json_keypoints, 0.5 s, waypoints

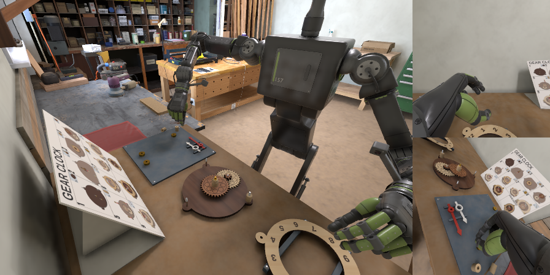R 378 -344 934, -1 0 -100, 89 46 0, 0, tips 16 39 122, 19 49 123, 7 45 63, -10 42 56, -22 42 51. L 563 307 1023, 60 -55 -58, -78 -24 -58, 45, tips 15 -17 124, 24 -77 125, 7 -77 125, -10 -40 66, -21 -39 60. Base. Camera 886 252 1362, -63 -55 -54, -67 74 2
{"right": {"points": [378.5, -344.5, 1054.4, 368.7, -348.5, 934.4, 386.5, -339.4, 934.3], "thumb": [15.9, 39.4, 122.2], "index": [18.7, 49.3, 123.0], "middle": [6.8, 44.7, 62.6], "ring": [-10.2, 41.6, 56.4], "little": [-21.8, 41.8, 51.0]}, "left": {"points": [491.5, 373.1, 1092.7, 537.9, 299.4, 1004.1, 588.6, 314.9, 1041.4], "thumb": [15.1, -17.2, 124.5], "index": [23.8, -77.1, 125.2], "middle": [6.5, -76.9, 124.9], "ring": [-10.3, -39.9, 65.6], "little": [-21.4, -39.2, 59.5]}, "base": [0.0, 0.0, 0.000]}

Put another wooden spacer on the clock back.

{"right": {"points": [399.2, -321.7, 1062.1, 389.2, -325.5, 942.2, 407.0, -316.4, 942.1], "thumb": [15.0, 42.5, 124.5], "index": [16.6, 50.7, 125.7], "middle": [5.8, 43.7, 74.7], "ring": [-10.1, 40.5, 66.5], "little": [-20.7, 38.8, 60.0]}, "left": {"points": [492.1, 373.0, 1092.5, 538.5, 299.3, 1003.9, 589.0, 314.7, 1040.9], "thumb": [15.1, -17.6, 124.0], "index": [23.8, -76.6, 125.3], "middle": [6.5, -77.0, 124.9], "ring": [-10.4, -40.0, 65.8], "little": [-21.7, -38.8, 60.3]}, "base": [-0.1, 0.0, 0.000]}
